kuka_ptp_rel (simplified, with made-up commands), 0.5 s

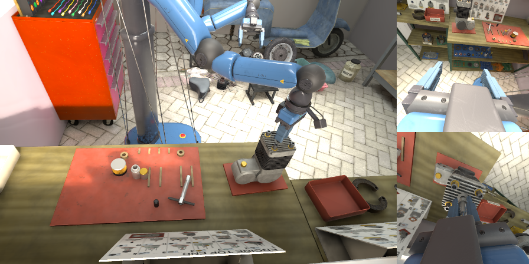R joints 10 47 59 0 -105 -167, 677 -325 245, 0 0 -100, 39 92 0, 20. L joints 30 -6 126 63 -111 -68, 408 189 277, 33 -77 -54, -92 -39 0, 94. Torso joints 775. Base. Camera 612 -946 803, -24 65 -72, 90 43 8

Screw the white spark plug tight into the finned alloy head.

R: PTP_REL {A1 0.02, A2 0.13, A3 -1.97, A4 0.01, A5 1.78, A6 -0.02}
R: GRIP(0.2)
L: PTP_REL {A1 -0.17, A2 0.10, A3 -0.12, A4 -0.09, A5 0.10, A6 0.08}
